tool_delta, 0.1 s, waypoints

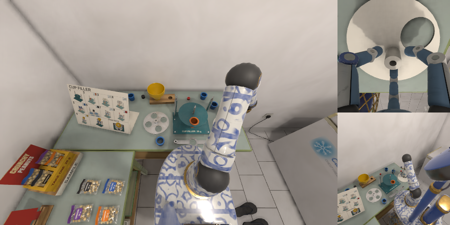R 433 723 394, -1 100 0, 85 1 -52, 47, tips 0 -32 147, 27 16 147, -27 16 146. Base. Camera 756, 0 82 57, 100 0 0

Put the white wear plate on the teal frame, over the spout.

R500500500500500501465t500517500i487492500m513492500 B501500501
